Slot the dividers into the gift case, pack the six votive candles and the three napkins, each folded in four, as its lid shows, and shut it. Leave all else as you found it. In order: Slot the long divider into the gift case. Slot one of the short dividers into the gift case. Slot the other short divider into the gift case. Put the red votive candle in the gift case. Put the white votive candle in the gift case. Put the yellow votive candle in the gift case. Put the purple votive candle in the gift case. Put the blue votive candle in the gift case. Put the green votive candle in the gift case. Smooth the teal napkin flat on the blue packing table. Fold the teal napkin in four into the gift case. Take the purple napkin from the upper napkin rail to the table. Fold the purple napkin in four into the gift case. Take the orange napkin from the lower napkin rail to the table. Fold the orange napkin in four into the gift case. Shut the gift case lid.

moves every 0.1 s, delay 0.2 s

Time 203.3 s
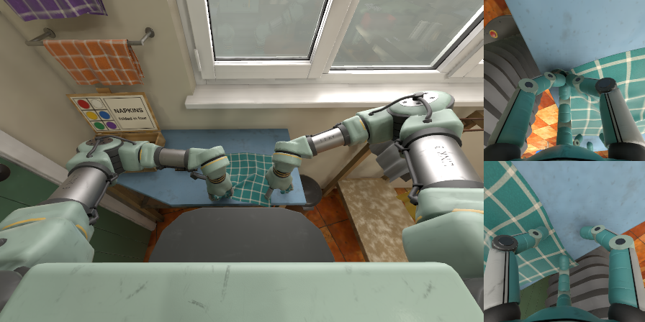C555 R529646318500600500535500406053t500466647i530517647m470517647e590552315 L477646313500600500474500596001t500511644i507498644m493497644e407580310 E500554

R500500492t500500499 L500500495
R500500492m499502501 L500499495
R500500492 L500499495
R499500492m499503501 L500500495
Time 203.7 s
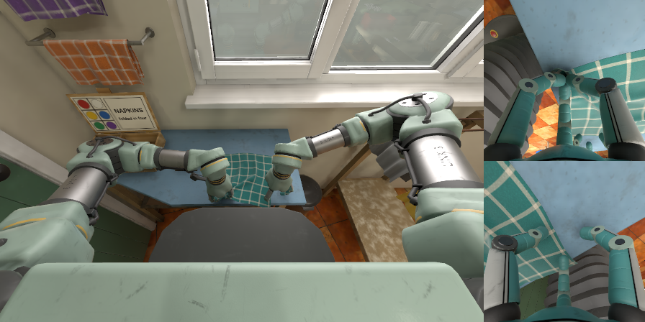C555 R529646316500600500535500406053t500466646i529517647m470516647e590553315 L477646312500600500474500596001t500511644i507498644m493497644e407580310 E500554

R499500493m499503501 L499500494
R499500493e495499502 L499500494
R499500493
L500499496
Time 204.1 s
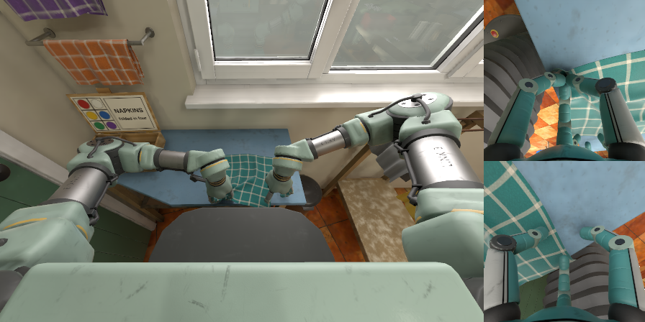C555 R529646314500600500535500406052t500466646i529517647m470517647e590553315 L477646310500600500474500597001t500511644i507498644m493497644e407580309 E500554

R500501495
hold
hold
Li484507490
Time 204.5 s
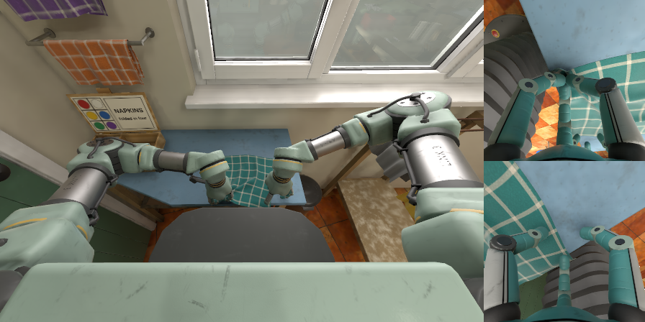C555 R529646313499600500535500406052t500466646i529517647m471517647e590552315 L477646309500600500474500596001t500511644i507498644m493497644e407581309 E500554

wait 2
R501497498
R501493498t500498501i502501500m496503501
R502488497500499502500m496504501
R502484495501499505500t500497501i504502500m496502500
R502483492501498510500t500498500m499500499
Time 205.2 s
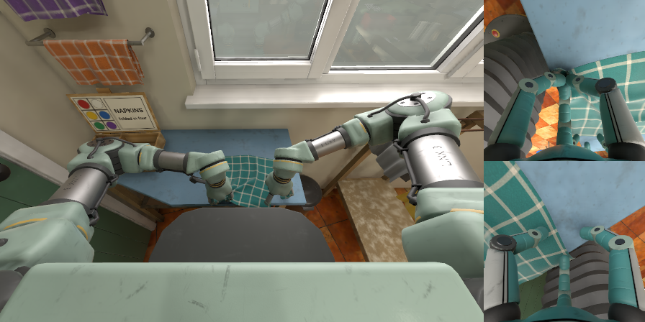C555 R529646312500600500535500406054t500465646i529517647m469518647e590552315 L477646309500600500474500596001t500511644i507498644m493497644e407581309 E500554

R501486490502497515500t500497500i503502500m499500499 L500500499
R501490489502496519500t500497500i502502500m498500500
R500493488502495522500t500497500i503502500m497501500
R500494487502494524500t500497500i503502500m497501500
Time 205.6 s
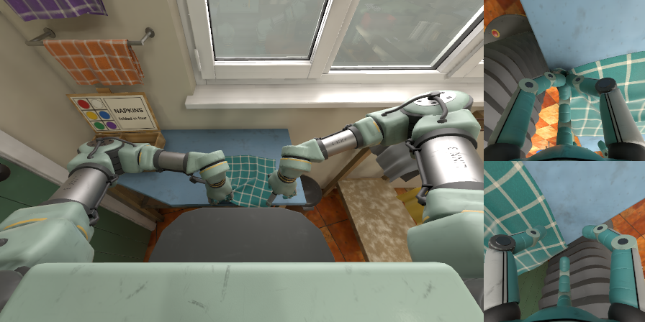C555 R529641311491600501536504407061t500462647i533519647m467520647e597551312 L477646309500600500474500596001t500511644i507498644m493497644e407581309 E500554

R500495487502494524500t500497500i503501500
R500495487502494525500t500496500i503502500m497502500
R500495487502495524500i503502500e537510461
R499496487502495524500t500497500i503502500m497502500e530508465
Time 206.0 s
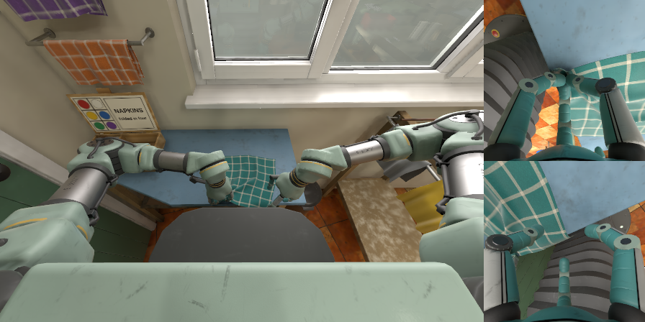C555 R528639307465594501540516410068t500458647i536521647m464521647e614556298 L476646309500600500474500596001t500511644i507498644m493497644e407581309 E500554

R499497487502495523500
R498503489501496520500
R497510492501497516500
R496518495501498511500
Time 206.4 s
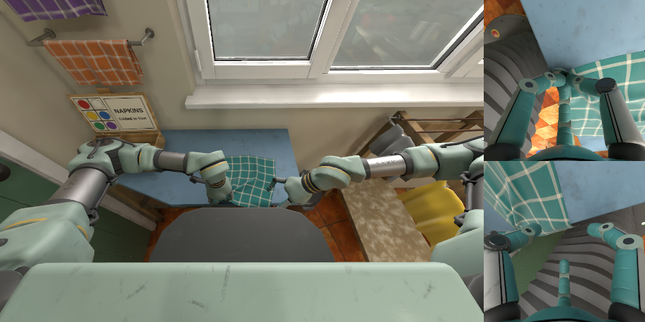C555 R527638303443582500540528412075t500455647i539523647m461523647e623558288 L476646310500600500474500596001t500511644i507498644m493497644e407581309 E500554

R496524497
R496523498
R497519498
hold
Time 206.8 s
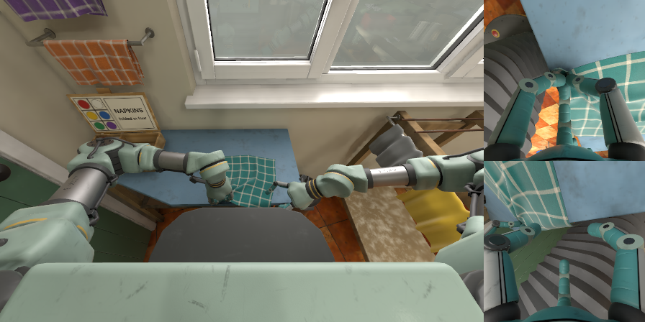C555 R526643302433574499538533414075t500454647i540523647m460523647e623563286 L476646310500600500474500596001t500511644i507498644m493497644e407581309 E500554

hold
R499501499
hold
hold
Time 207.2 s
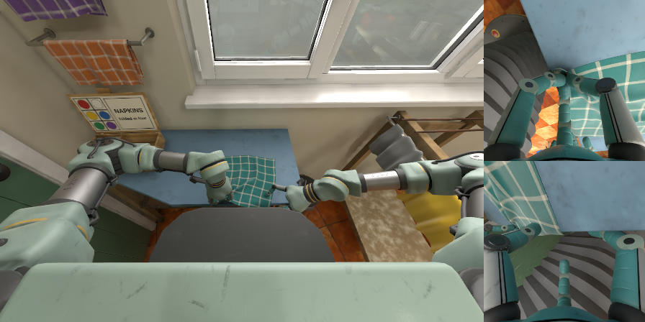C555 R526647302433574499538534414075t500454647i540523647m460523647e622565286 L476646310500600500474500596001t500511644i507498644m493497644e407581309 E500554

hold
hold
hold
R498499499
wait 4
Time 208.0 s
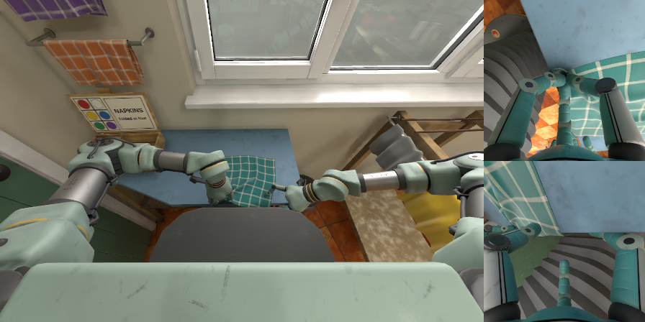C555 R526648302433574499538533414075t500454647i540523647m460523647e622565287 L476646310500600500474500596001t500511644i507498644m493497644e407581309 E500554

R497499499500502500500t500497500i503501500m497501500
R494500499500504500500t500496500i503502500m497502500
R491502500500507500500t500495500i504502500m495503500
R488503501500509500500m497502500
R485504502500509500500t500497500i503501500m497501500
R482503503501509500500i502501500
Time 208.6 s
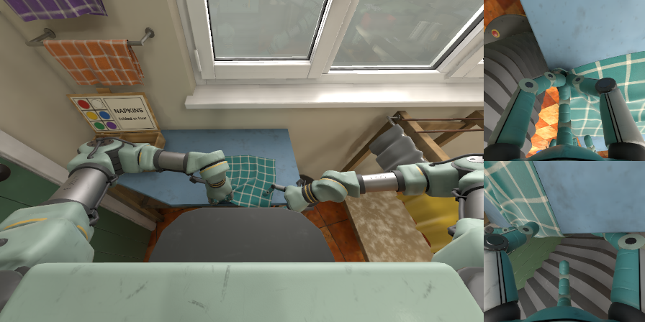C555 R525648302433574501535533412082t500451647i542525647m458525647e622568286 L476646310500600500474500596001t500511644i507498644m493497644e407581309 E500554

R478502503e488522503
R475500503501504500500t500501500i499500500m501500500e484519509
R473499503t500505499i493496499m506497499
R475498502500501500500t500503500i497499500m503499500
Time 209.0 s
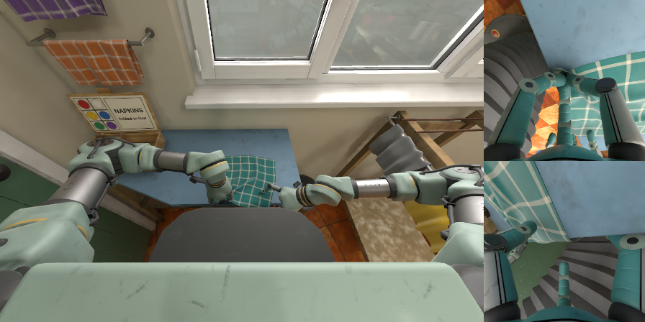C555 R519650303433574508526534410088t500448647i545526647m455525647e619577285 L476646310500600500474500596001t500511644i507498644m493497644e407581310 E500554

R481497501t500504500i496498500m504498500
R490497500t500509499i490494499m511494499
R496496499t500501500i498499500m502499500
R501496498t500507499i492495499m508495499
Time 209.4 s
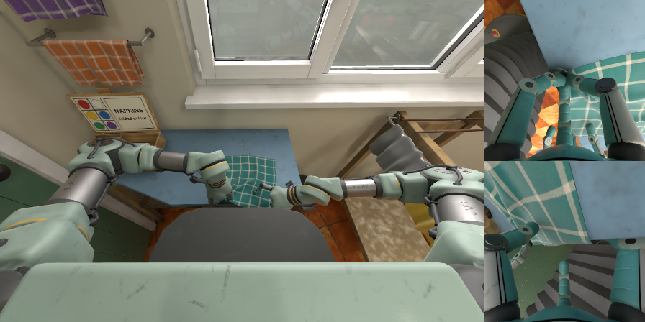C555 R512649304433574509525534409079t500452647i541524647m459524647e616580287 L477647310500600500474500596001t500511644i507498644m493497644e407581309 E500554

R502495498t500501500i501501500m499501500
R503495499t500503500i499499500m502499500
R502495499t500502500i497498500m503498500
R502495499t500506499i491495498m509495498
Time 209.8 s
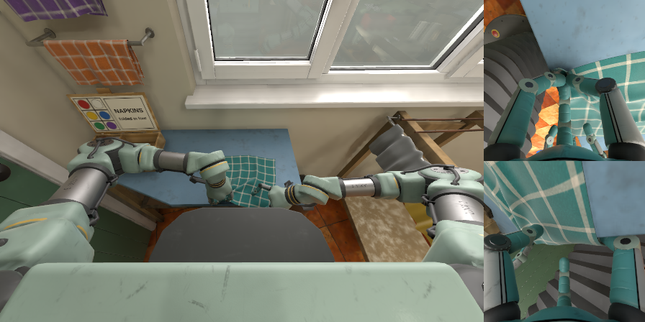C555 R512648304433574509525534409065t500459646i534520646m466520646e616580287 L477647310500600500474500596001t500511644i507498644m493497644e407581309 E500554

R502496498t500501500i500500501m500500501
R503496498t500505499i495497499m505497499
R503496498t500501501i500500501m500500501
R502495499t500503501i497498501m503498501
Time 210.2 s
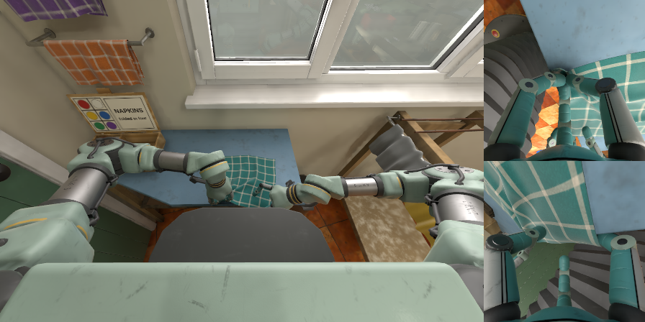C555 R513647304433574509525534409056t500462646i530518646m470518646e617579287 L477647310500600500474500596001t500511644i507498644m493497644e407581309 E500554

R502495499t500503501
R502495499t500504500i496498500m504498500
R503495498t500505500
Rt500505500i495497500m505497500
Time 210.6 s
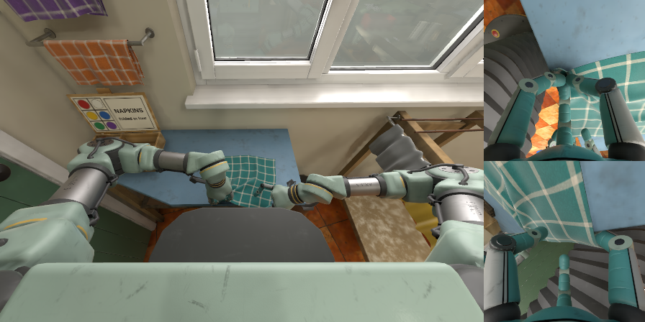C555 R514646304433574509525534409049t500466647i528516647m472516647e617578286 L477647310500600500474500596001t500511644i507498644m493497644e407581309 E500554

R502496498t500505500
R502496499t500501500i499499500m501499500
R502496499t500506498i493496497m507496497
R502496499t500502500i499500500m501500500
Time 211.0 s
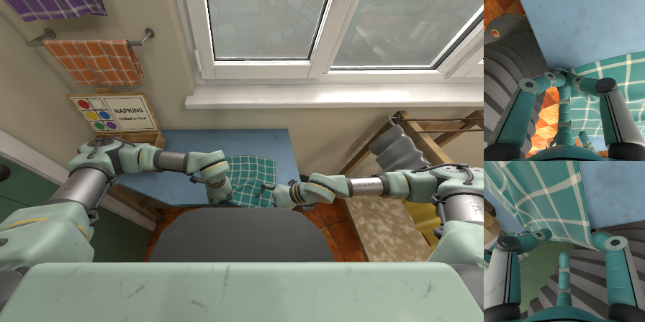C555 R515645304433574509525534409038t500472646i523513647m477513647e618577286 L477647310500600500474500596001t500511644i507498644m493497644e407581309 E500554

Rt500504499i495497498m505497498
Rt500506498i491495497m509495497
Rt500499501i502501501m498501501
hold
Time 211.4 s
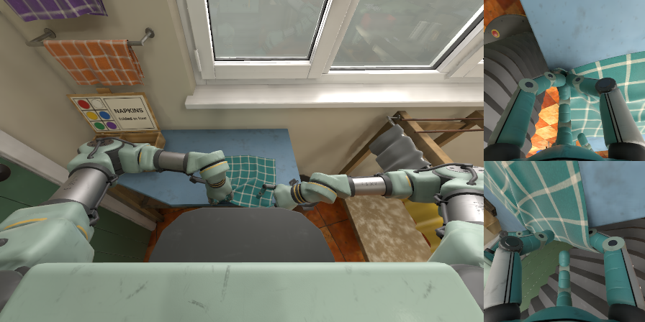C555 R515645304433574509525534409032t500475646i520512646m480512646e619576286 L477647310500600500474500596001t500511644i507498644m493497644e407581309 E500554

hold
hold
hold
hold
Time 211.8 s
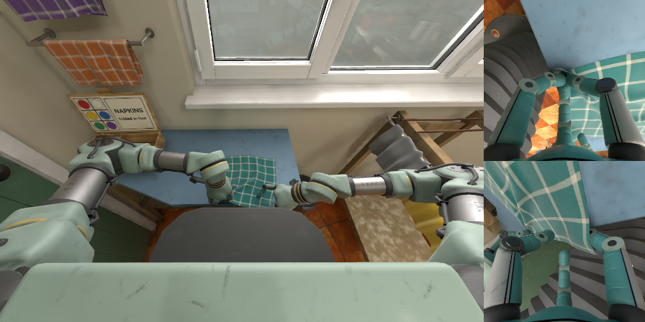C555 R515644304433574509525534409033t500475647i521512646m479512646e619576286 L477647310500600500474500596001t500511644i507498644m493497644e407581309 E500554

Rt500502499i498498499m503498499
R500498499t500507498i492495497m508495497
R501498499t500501500i499500500m501499500
R502498499t500504499i495497498m505497498
R502498499t500501501i500500502m500500502
R502498499t500503501i498499501m502499501
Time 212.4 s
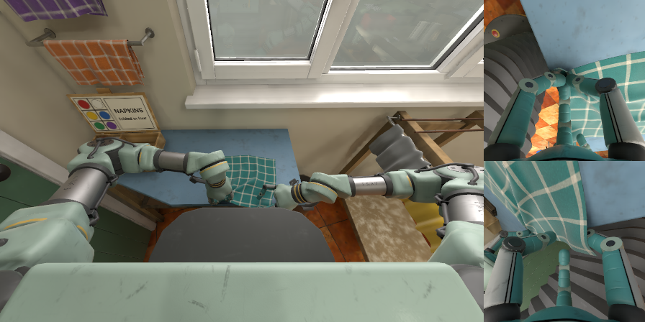C555 R516644304433574509525534409026t500478646i518510645m482510645e619576285 L477647310500600500474500596001t500511644i507498644m493497644e407581309 E500554

R502498499t500503501m502499501
R502498499t500504500i496498500m504498500
R502498499t500505500m504498500
R502498500t500505500i496498500m504498500
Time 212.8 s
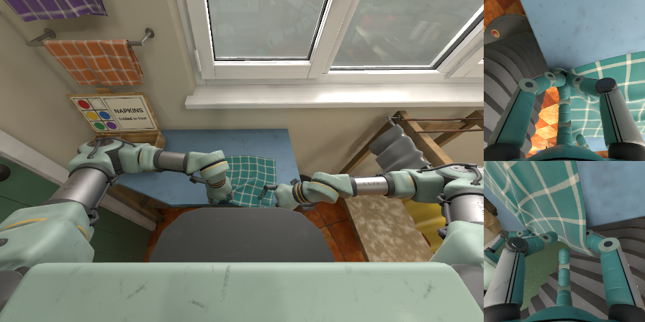C555 R516644304433574509525534409021t500482647i516509646m485509646e620575285 L477647310500600500474500596001t500511644i507498644m493497644e407581309 E500554

R502498500t500505500i496498500m504498500
R502498500t500505500i496498500m504498500
R502498499t500505500i496498500m504498500
R502498499t500505500i496498500m504497500
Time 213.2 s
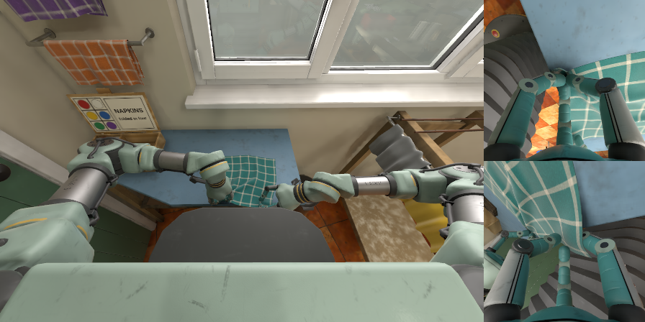C555 R517644304433574509525534409010t500488647i512507646m489506647e620574285 L477647310500600500474500596001t500511644i507498644m493497644e407581309 E500554

Rt500505500i496497500m504497500
R500498499t500505500i496497500m505497500
Rt500506499i495497499m506497499
Rt500507499i494496499m507497499
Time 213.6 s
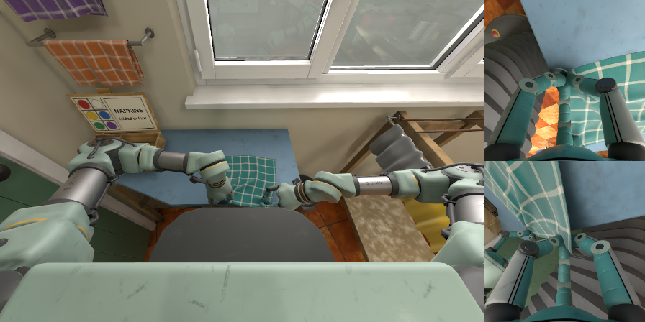C555 R518644304433574509525534409002t500492647i509506647m492504647e621574284 L476647310500600500474500596001t500511644i507498644m493497644e407581309 E500554

Rt500505498i494496497m506497497
Rt500512494i485490491m515492491
Rt500519489i477486484m522487484
Rt500521488i475485482m525486482
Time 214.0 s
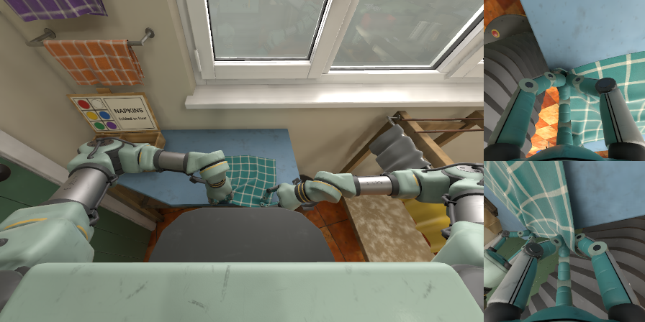C555 R518643304433574509525534409000t500494649i509506649m494503649e621574284 L476647310500600500474500596001t500511644i507498644m493497644e407581309 E500554

hold
hold
hold
Rt500519488
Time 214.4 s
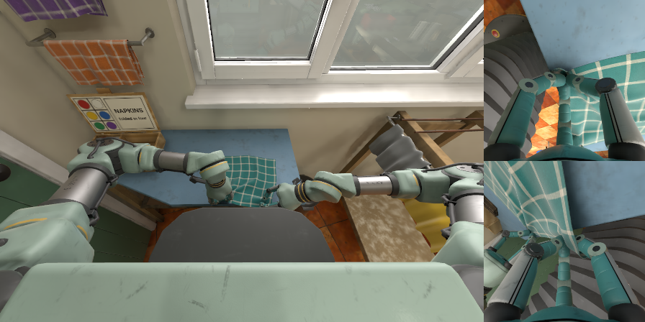C555 R518643304434574509525533409000t500496648i507507649m494504649e621574284 L477647310500600500474500596001t500511644i507498644m493497644e407581309 E500554

hold
Rm525485481
hold
hold
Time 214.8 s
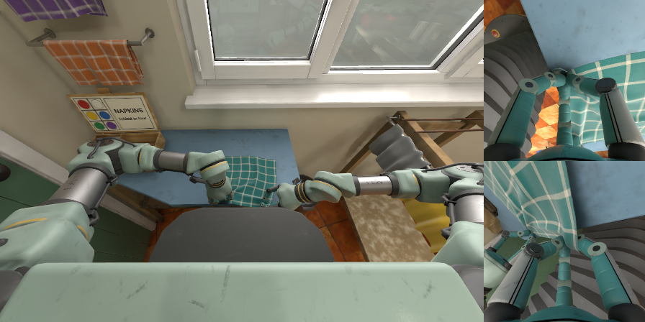C555 R518643304434574509525534409000t500496647i507507649m494504649e621574284 L476647310500600500474500596001t500511644i507498644m493497644e407581309 E500554

hold
R499497500500500499500 L499497500
R499494502500500498500e497492508 L499495501
R498489506500499497500 L499491503
R497485508499498496500 L499486504
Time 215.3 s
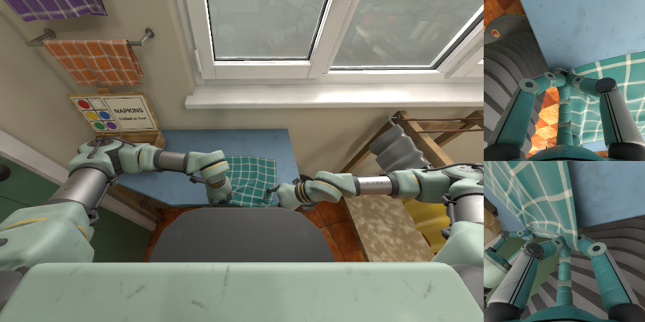C555 R518643304434575509525533409000t500496647i507507649m494504649e621573285 L476646310500600500474500596001t500511644i507498644m493497644e407581310 E500554

R496480511499498494500 L499481507
R496475514499497492500 L500477509
R496471517499497491500 L500473511
R496468520498497490500 L500470513
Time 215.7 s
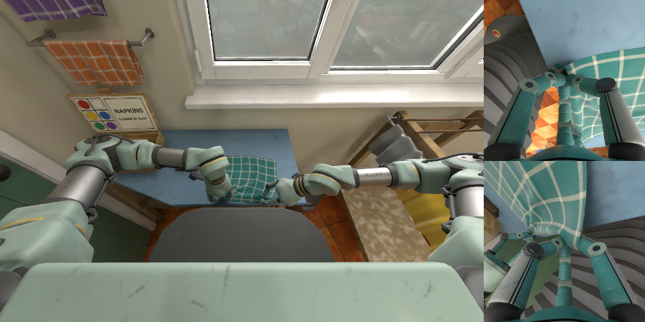C555 R518638308438578507529531409000t500497647i508506649m495505649e618568290 L476642312500600500474500596001t500510644i507498644m493496644e406577311 E500554

R496465522498497489500 L499467515
R497463523499497488500e479458529 L499464518
R497461524499496487500 L499463519
R498460524499496487500 L499462520
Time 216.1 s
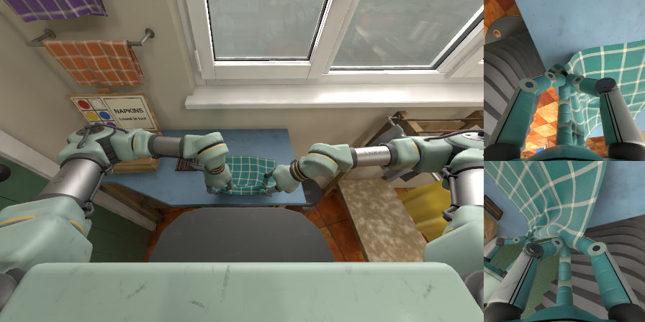C555 R517629314447585504535526410000t500496647i508506649m494505649e614558298 L476632316500600500474500596001t500510644i507498644m493496644e406571313 E500554

R497459524499496487500 L500460520
R498458523499497487500 L500459519
R498456520500498488500 L500457517
R498453517500498489500 L500455514
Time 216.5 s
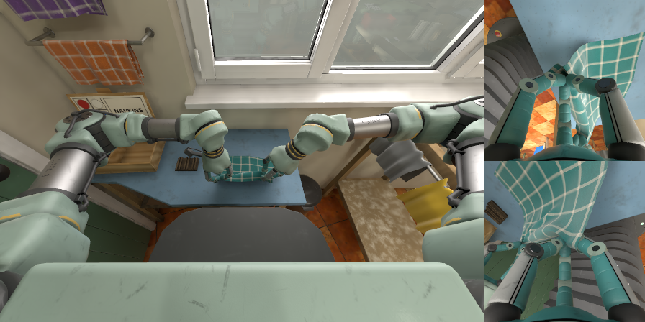C555 R517617322459591501542520411000t500497647i508506649m495505649e607543305 L476620323500600500474500596001t500510644i507498644m493496644e407562315 E500554

R498450513500499490500 L500451511
R498448510500499491500 L500449508
R498447507500500492500e485457501 L500447507
R499447506500500493500 L499447506
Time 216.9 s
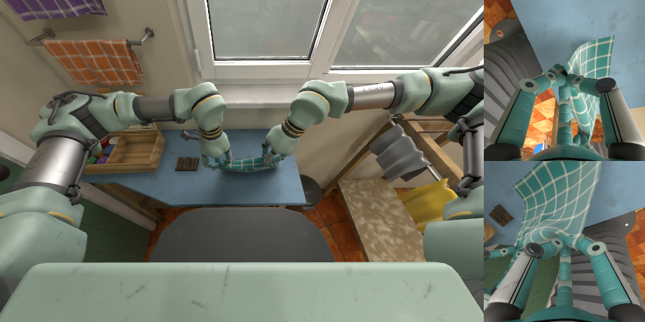C555 R517602327469595500545515412000t500497647i508505649m495505649e601531308 L476606327500600500474500596001t500510644i507498644m493496644e407552317 E500554

R499450505500500493500 L499450505
R499456504500500494500 L500456504
R499466502 L500466502
R499475501500500497500 L500475502
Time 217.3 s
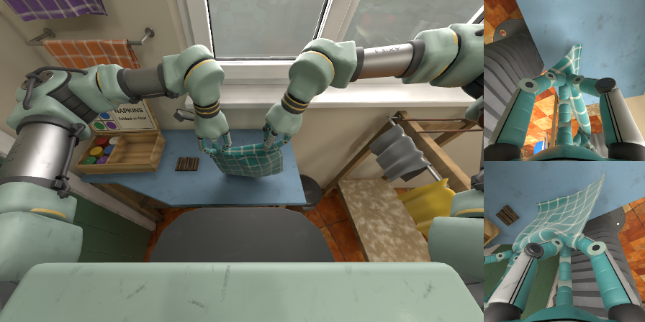C555 R517589329476597500546512412000t500497647i508505649m494505649e598521307 L476593329500600500474500597001t500510644i507498644m493496644e408543317 E500554

R500485501
L500492500
hold
hold
